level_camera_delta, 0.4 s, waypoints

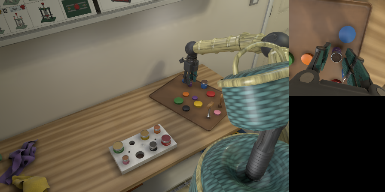R 241 896 1257, -1 100 0, 83 0 55, 44. Camera 949, -4 63 78, 100 7 0

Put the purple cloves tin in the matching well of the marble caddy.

R500503499500500500500
